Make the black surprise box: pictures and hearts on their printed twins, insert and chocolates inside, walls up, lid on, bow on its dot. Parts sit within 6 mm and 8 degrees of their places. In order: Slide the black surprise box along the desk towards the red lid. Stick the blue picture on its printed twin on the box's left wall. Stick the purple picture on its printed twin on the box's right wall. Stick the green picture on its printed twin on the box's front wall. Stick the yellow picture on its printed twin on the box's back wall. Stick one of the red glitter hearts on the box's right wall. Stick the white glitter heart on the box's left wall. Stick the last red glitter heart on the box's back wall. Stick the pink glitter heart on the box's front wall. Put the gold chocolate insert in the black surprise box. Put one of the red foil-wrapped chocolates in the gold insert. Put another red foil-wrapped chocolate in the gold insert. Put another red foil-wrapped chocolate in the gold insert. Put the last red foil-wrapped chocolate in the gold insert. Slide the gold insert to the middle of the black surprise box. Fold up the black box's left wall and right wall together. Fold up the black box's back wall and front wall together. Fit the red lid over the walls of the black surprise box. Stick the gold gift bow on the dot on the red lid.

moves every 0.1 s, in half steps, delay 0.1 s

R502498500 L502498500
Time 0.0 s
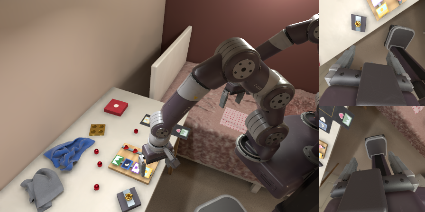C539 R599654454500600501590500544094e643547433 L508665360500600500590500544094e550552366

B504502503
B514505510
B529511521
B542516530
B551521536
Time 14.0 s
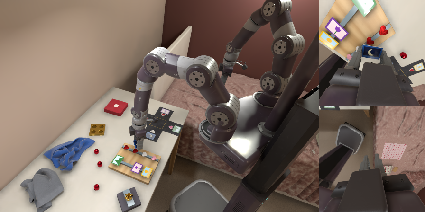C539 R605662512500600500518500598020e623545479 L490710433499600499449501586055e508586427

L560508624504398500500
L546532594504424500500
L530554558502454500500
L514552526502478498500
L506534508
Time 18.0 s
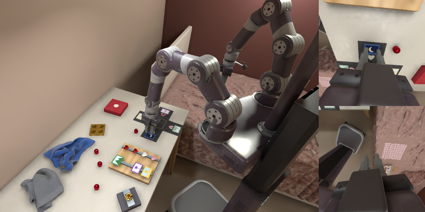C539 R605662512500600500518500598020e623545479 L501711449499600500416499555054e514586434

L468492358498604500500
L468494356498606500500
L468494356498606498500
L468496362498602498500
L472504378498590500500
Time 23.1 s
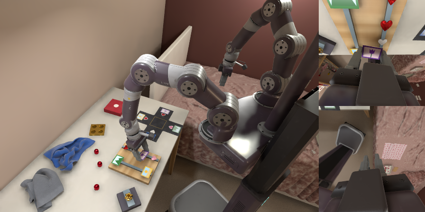C539 R605662512500600500518500598020e623545479 L497710415529595489557492582055e498588419

L540500632508552510500
L538500634510552512500
L538500634510552510500
L540500636510552508500
L540500638512552508500
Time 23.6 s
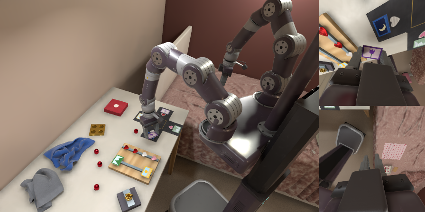C539 R605662512500600500518500598020e623545479 L507710450514598484588495546055e516589445

L538500638514552508500
L538500638514552506500
L540500638514552504500
L540500640514552504500
L540500640516552502500
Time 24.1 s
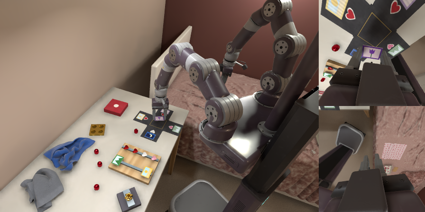C539 R605662512500600500518500598020e623545479 L517710486503599490600497502055e533596459

L540500640516552502500
L536508628514546502500
L526534586510532500500
L512556542506516500500
Re496496510 L502552514e500550500
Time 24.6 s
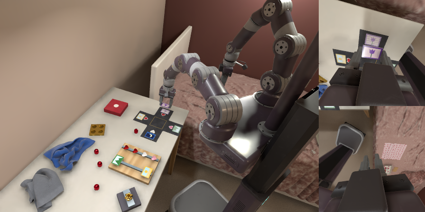C539 R605662512500600500518500598020e623545479 L525715515500600498594499465055e542615466

L498532502
L498514498
L498500502
hold
L500498498502500500500
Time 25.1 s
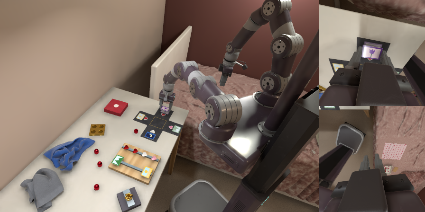C539 R605662512500600500518500598020e622544480 L525721516500600499593500464055e542618466

hold
hold
hold
L500496498
hold
hold
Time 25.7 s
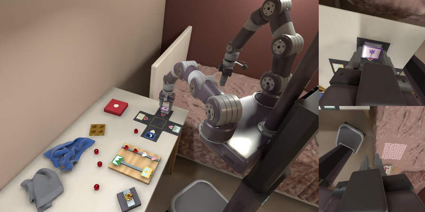C539 R605662512500600500518500598020e622545480 L525721516500600500593500464055e541618466

L498498498
hold
hold
L500500496
L502514496
L502528498
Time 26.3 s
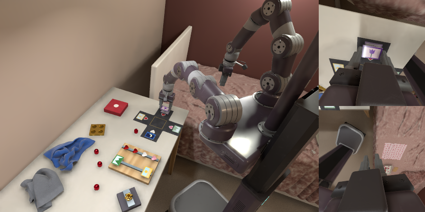C539 R605662512500600500518500598020e622545480 L525721516500600500593500464055e541619466

L502526498
L502512498502500500505
L502502498
L500498498
L500492498
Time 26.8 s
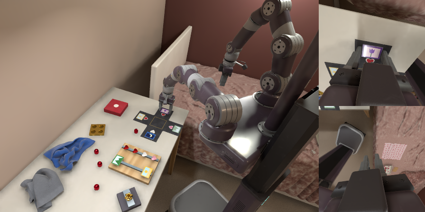C539 R605662512500600500518500598020e622545480 L526726516500600500593500464060e542623466

L500488498500500500460
L500490498
hold
hold
hold
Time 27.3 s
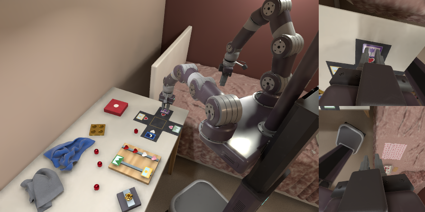C539 R605662512500600500518500598020e622545480 L525725516500600500593500464020e541622466

L500506498
L500512498
L500510496
hold
hold
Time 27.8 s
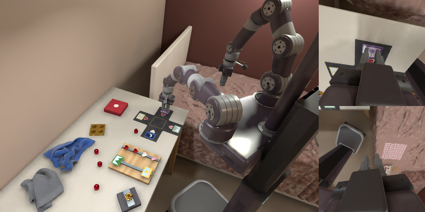C539 R605662512500600500518500598020e622545480 L525726516500600500593500464020e541624466

L500482496
L498456492500498500500
L484424472500488500500
L468412440500476500500
L448434404500462500500
